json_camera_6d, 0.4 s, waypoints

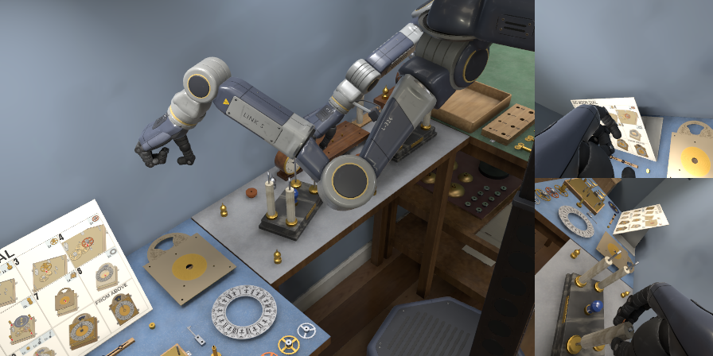R 128 -70 1480, -12 68 72, -85 30 -43, 13, tips 14 32 124, 24 59 125, 7 61 125, -10 43 56, -22 42 51. L -202 -26 1121, 7 77 64, 99 3 -13, 25, tips 16 -19 107, 16 -74 108, 6 -43 74, -10 -40 66, -21 -39 60. Base. Camera 1889, -7 -77 -63
{"right": {"position": [0.128, -0.070, 1.480], "rotation": [0.509, 0.663, -0.549, -0.853, 0.302, -0.425], "gripper": 0.013, "thumb": [0.014, 0.032, 0.124], "index": [0.024, 0.059, 0.125], "middle": [0.007, 0.061, 0.125], "ring": [-0.010, 0.043, 0.056], "little": [-0.022, 0.042, 0.051]}, "left": {"position": [-0.202, -0.026, 1.121], "rotation": [0.119, -0.640, 0.759, 0.991, 0.026, -0.133], "gripper": 0.025, "thumb": [0.016, -0.019, 0.107], "index": [0.016, -0.074, 0.108], "middle": [0.006, -0.043, 0.074], "ring": [-0.010, -0.040, 0.066], "little": [-0.021, -0.039, 0.060]}, "base": [0.000, 0.000, 0.000]}

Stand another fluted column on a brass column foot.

{"right": {"position": [0.130, -0.046, 1.500], "rotation": [0.508, 0.664, -0.548, -0.853, 0.301, -0.426], "gripper": 0.000, "thumb": [0.017, 0.050, 0.118], "index": [0.022, 0.049, 0.121], "middle": [0.005, 0.053, 0.122], "ring": [-0.011, 0.043, 0.056], "little": [-0.021, 0.041, 0.051]}, "left": {"position": [-0.202, -0.026, 1.121], "rotation": [0.119, -0.640, 0.759, 0.991, 0.027, -0.133], "gripper": 0.025, "thumb": [0.016, -0.018, 0.107], "index": [0.016, -0.074, 0.108], "middle": [0.006, -0.043, 0.074], "ring": [-0.010, -0.041, 0.066], "little": [-0.021, -0.039, 0.060]}, "base": [0.000, 0.000, 0.000]}
